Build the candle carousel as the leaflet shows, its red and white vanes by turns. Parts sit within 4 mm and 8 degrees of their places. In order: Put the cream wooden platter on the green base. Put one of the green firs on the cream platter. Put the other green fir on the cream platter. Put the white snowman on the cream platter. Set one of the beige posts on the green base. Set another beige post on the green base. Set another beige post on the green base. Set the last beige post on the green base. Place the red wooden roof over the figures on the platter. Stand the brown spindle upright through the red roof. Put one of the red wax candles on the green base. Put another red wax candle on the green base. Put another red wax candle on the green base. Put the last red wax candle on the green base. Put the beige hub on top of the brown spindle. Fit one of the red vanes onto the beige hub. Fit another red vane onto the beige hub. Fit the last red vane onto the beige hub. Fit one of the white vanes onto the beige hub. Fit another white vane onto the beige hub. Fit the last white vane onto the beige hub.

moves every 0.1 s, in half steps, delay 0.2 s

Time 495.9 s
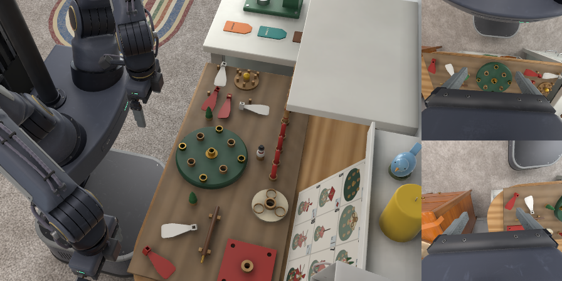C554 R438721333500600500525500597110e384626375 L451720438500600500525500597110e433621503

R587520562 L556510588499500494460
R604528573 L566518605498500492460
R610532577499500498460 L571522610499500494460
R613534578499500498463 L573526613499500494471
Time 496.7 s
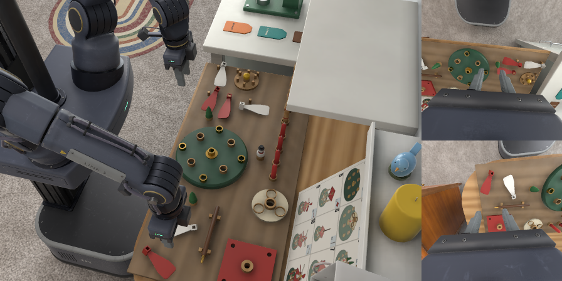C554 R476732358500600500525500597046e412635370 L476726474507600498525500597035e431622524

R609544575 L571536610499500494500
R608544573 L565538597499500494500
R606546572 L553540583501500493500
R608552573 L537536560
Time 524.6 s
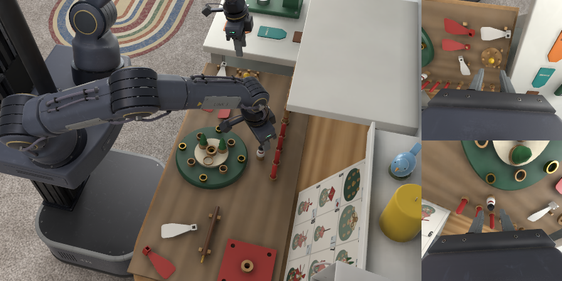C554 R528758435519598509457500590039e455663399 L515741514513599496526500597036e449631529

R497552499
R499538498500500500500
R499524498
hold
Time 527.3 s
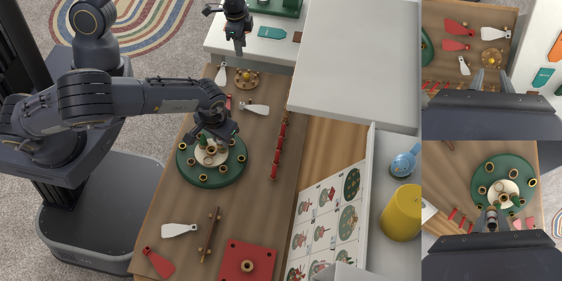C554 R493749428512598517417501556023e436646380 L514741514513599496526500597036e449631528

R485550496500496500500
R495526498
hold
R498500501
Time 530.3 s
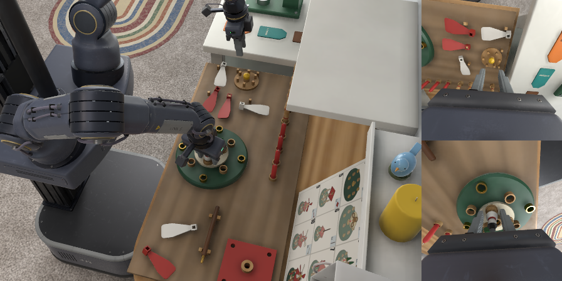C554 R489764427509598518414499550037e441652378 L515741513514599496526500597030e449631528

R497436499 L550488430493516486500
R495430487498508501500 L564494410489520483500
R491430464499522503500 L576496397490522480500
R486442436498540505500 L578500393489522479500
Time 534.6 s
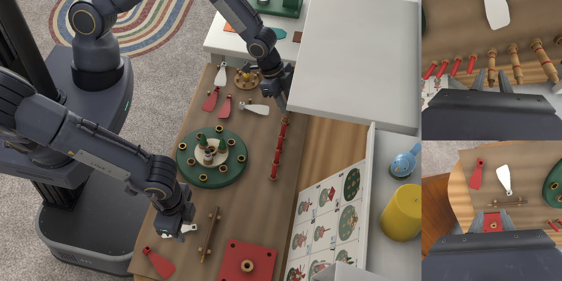C554 R475741360513599497525500597037e407633370 L549757467539588474557499582030e475653511

hold
hold
L498496501
L498478501
L494458496500502500500
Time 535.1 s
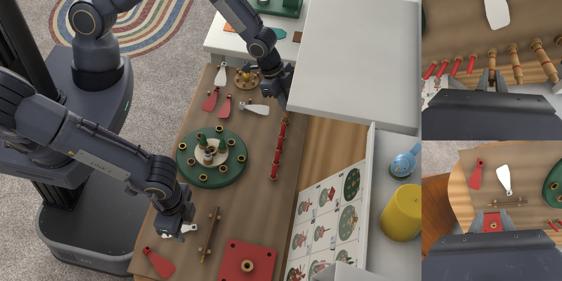C554 R475741360513599497525500597037e407633370 L549757467539588474557499582015e475652511

L470450471500514500500
L438456444501528502500
L415468420502536504500
L402478408502540504500
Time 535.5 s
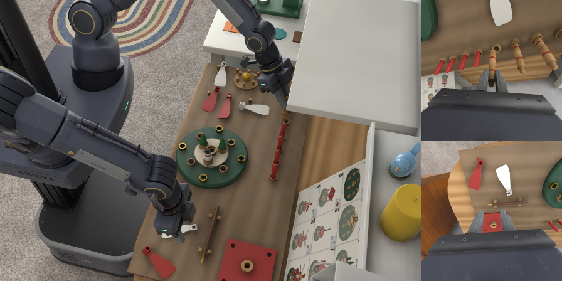C554 R475741360513599497525500597037e407633370 L544748461536589471564499576015e471647512

L398486404501540502500
L395488403500540500500
L398490404498540501500
L401494406498540501500
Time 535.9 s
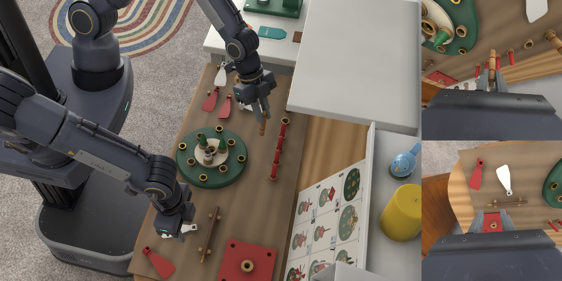C554 R475741360513599497525500597037e407633370 L523745442525589463583499555015e467642508

L406500411498538501500
L417500423497532499500
L438504444497524499500
L460506464497514499500
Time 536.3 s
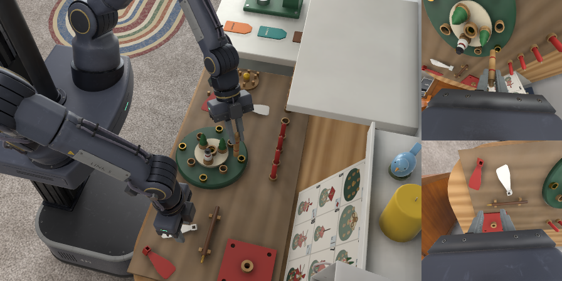C554 R475741360513599497525500597037e407633370 L504745424515589457595500532015e466642502

L481504485
hold
hold
L499500503
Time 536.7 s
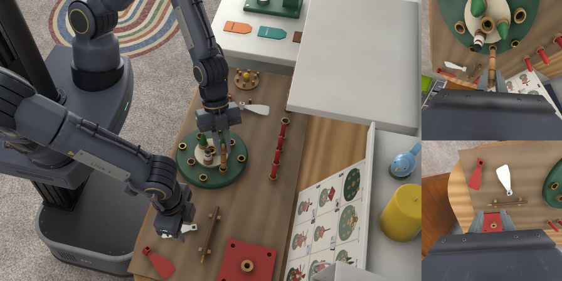C554 R475741360513599497525500597037e407633370 L499745419512588455597500526015e466643499

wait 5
L497504504
L497510504
L497512504
L499508503
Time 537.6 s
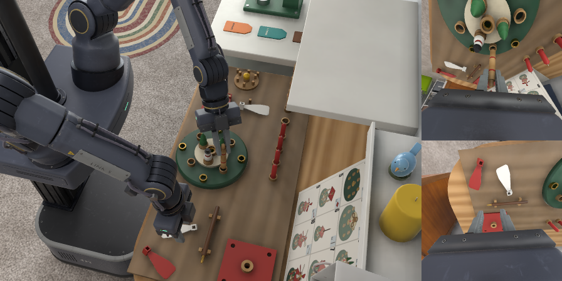C554 R475741360513599497525500597037e407633370 L499746419512588455597500526015e466643499

L499508503
L498510501
L498512501
L498512501
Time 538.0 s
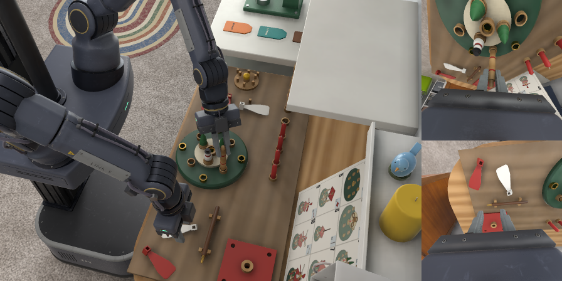C554 R475741360513599497525500597037e407633370 L499749419512588455596500526015e467644498

L498512501
L498508501
L499504503
hold
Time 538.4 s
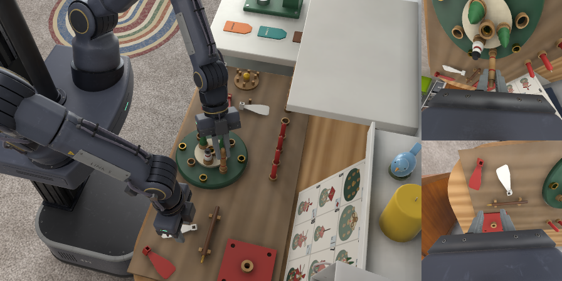C554 R475741360513599497525500597037e407633370 L499751419512588455596500526015e468645497

hold
L498500501500500500513
hold
hold
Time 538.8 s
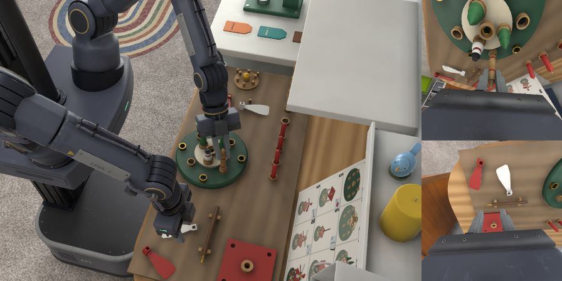C554 R475741360513599497525500597037e407633370 L499752419512588455596500526015e468645497

hold
hold
hold
L499486503
L499468503
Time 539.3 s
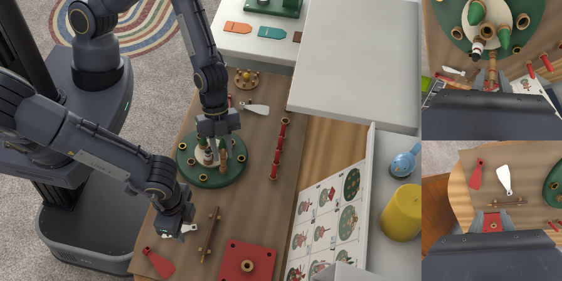C554 R475741360513599497525500597037e407633370 L499752419512588455596500526028e468645497

L499450503
L498434501
L518440522502492499500
L549458558503478501500
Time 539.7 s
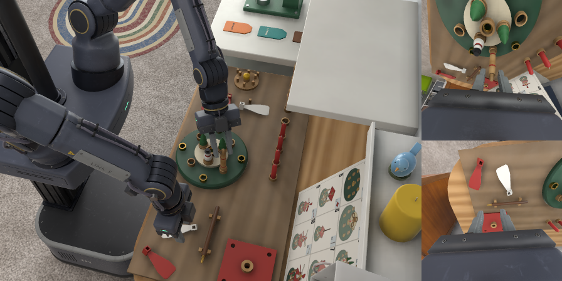C554 R475741360513599497525500597037e407633370 L499745419512588455596500526028e465641500

L577482591503468501500
L585494603501466502500
L586500604503466501500
L585500603502468499500
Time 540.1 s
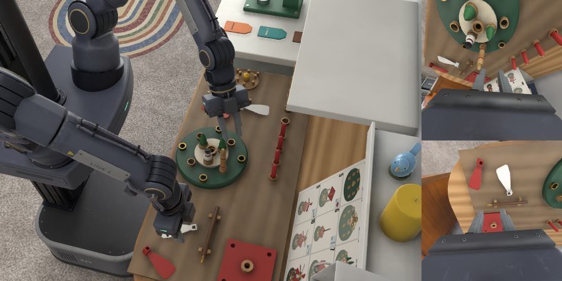C554 R475741360513599497525500597037e407633370 L510738432519589459591500541028e463638509

L587502602500468500500
L587504602500468500500
L584508601499468498500
L584510601499468498500
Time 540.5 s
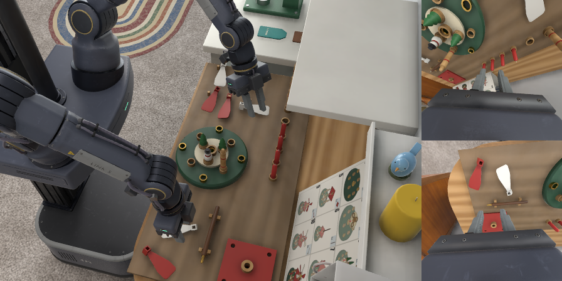C554 R475741360513599497525500597037e407633370 L528738452527589464579500561028e465640516

L580510596499468498500
L573510587498470496500
L557510568498478496500
L539512546499486498500
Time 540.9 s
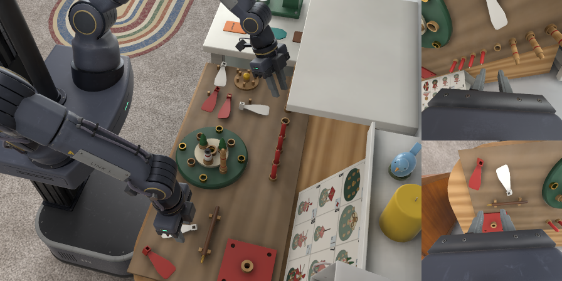C554 R475741360513599497525500597037e407633370 L545740472535589471564500577028e468644521

L522510525
hold
L499500503
hold
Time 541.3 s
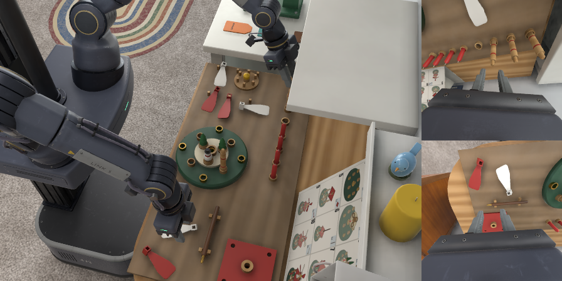C554 R475741360513599497525500597037e407633370 L553743480538588473557500582028e470647523

hold
L499506498
L498516496499498498500
L498532496
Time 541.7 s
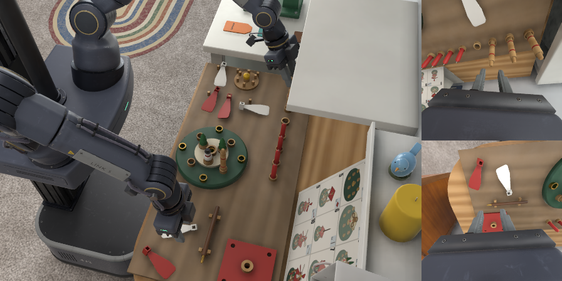C554 R475741360513599497525500597037e407633370 L553743480539588473557500582028e470647523

L499544498
L498550501
L498544501
L498532501
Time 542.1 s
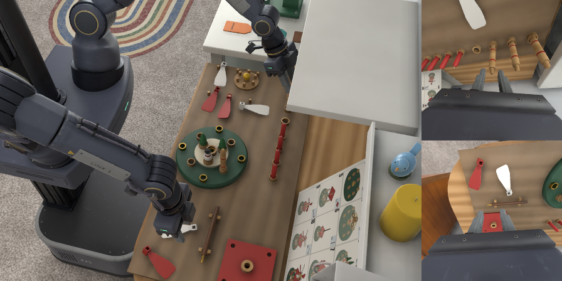C554 R475741360513599497525500597037e407633370 L553752480539588473556500583028e474651521

L499520503
hold
hold
hold
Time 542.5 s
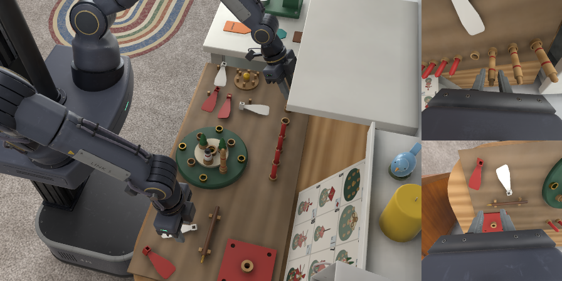C554 R475741360513599497525500597037e407633370 L553757480539588473556500583028e476654521

L497498499500500500482
hold
hold
hold
hold
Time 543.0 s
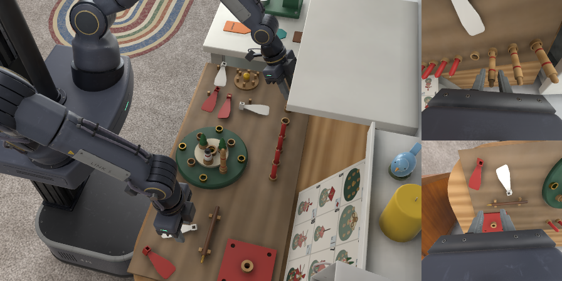C554 R475741360513599497525500597037e407633370 L553757480539588473556500583028e475654521

hold
L498496501
L498480501
L495462498500502500500
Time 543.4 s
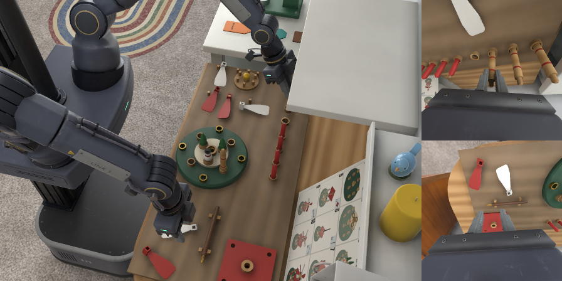C554 R475741360513599497525500597037e407633370 L553757480539588473556500583015e475654521

L474452479503514501500
L448456459504526503500
L423466440504534503500
L408476428501540502500
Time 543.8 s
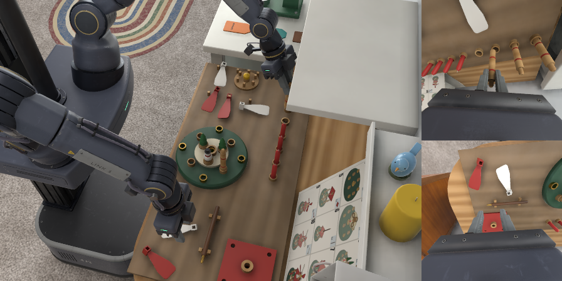C554 R475741360513599497525500597037e407633370 L548749476536589471564499577015e471648522

L400484421501542502500
L397488420499542503500
L398492422498542501500
L401494424498540501500
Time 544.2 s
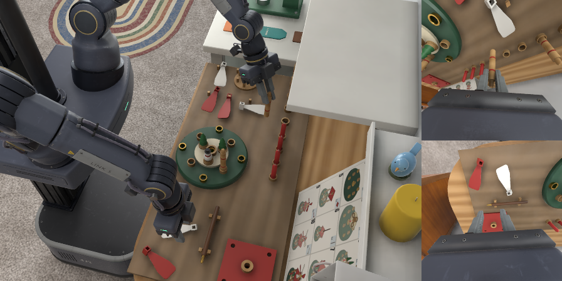C554 R475741360513599497525500597037e407633370 L528745460526589463583499556015e467643522

L410498429497538499500
L422502438497532499500
L443506457497524499500
L464506473498514501500
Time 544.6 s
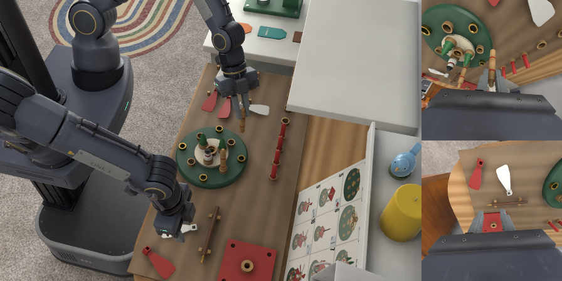C554 R475741360513599497525500597037e407633370 L510745446515589456595500532015e465642520

L480504488498506501500
hold
hold
hold
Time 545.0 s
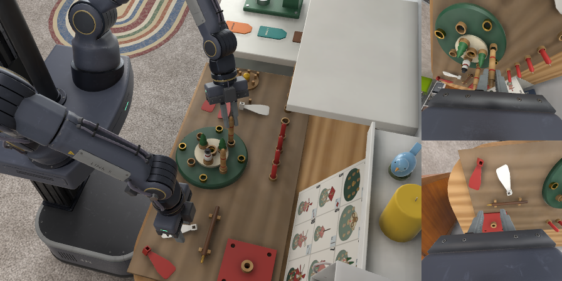C554 R475741360513599497525500597037e407633370 L505746442512588455596500526015e466642519

hold
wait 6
L501504502
L501510502499500498500
L499510503
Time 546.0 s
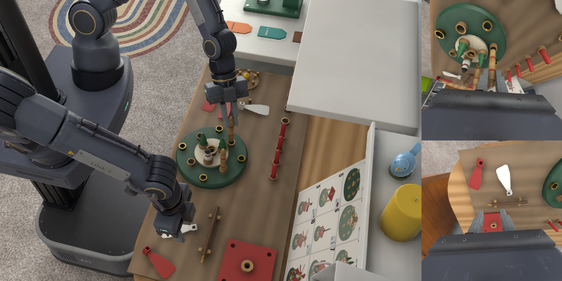C554 R475741360513599497525500597037e407633370 L505746442512588455596500527015e466642519

L498508501
L498508501
L498510501
L498512501
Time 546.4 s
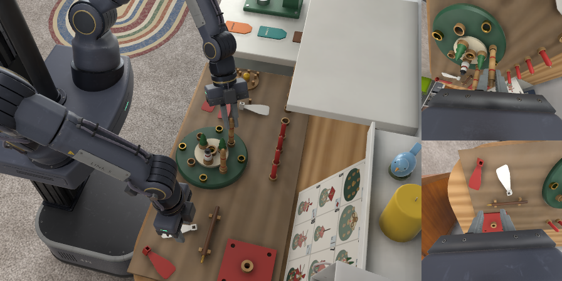C554 R475741360513599497525500597037e407633370 L505748442513588454596500527015e467643518

L498514501
L498512501
L498508501
hold
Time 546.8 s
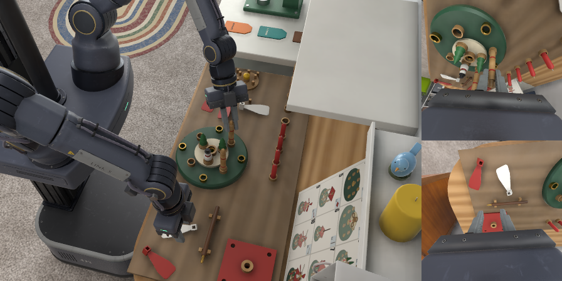C554 R475741360513599497525500597037e407633370 L505751442513588454596500527015e469645517

L498500501
hold
hold
L498500501500500500513
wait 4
